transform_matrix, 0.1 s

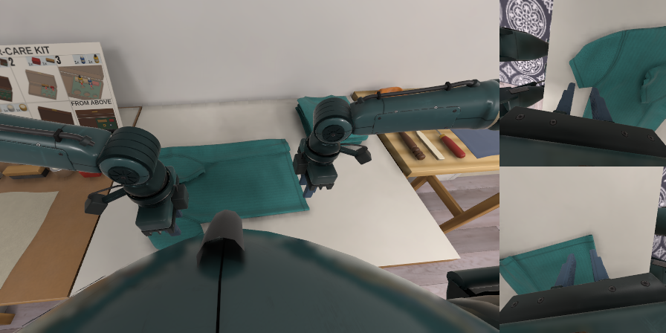R 371 -175 860, -1 1 -100, -100 1 1, 27. L 298 131 884, -1 0 -100, 100 4 -1, 30. Base. Head -6 52. Camera 104 -7 1299, 62 -6 -78, -10 -100 0
right matrix: -0.006 -1.000 -0.009 0.371 -1.000 0.006 0.007 -0.175 -0.007 0.009 -1.000 0.860; gripper: 0.027
left matrix: -0.036 0.999 -0.013 0.298 0.999 0.036 0.004 0.131 0.004 -0.013 -1.000 0.884; gripper: 0.030
base: 0.000 0.000 0.000
head: -0.098 0.901

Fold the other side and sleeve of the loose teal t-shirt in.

right matrix: 0.003 -1.000 -0.009 0.369 -1.000 -0.003 0.007 -0.176 -0.007 0.009 -1.000 0.851
left matrix: -0.136 0.991 -0.013 0.296 0.991 0.136 0.002 0.131 0.004 -0.013 -1.000 0.870
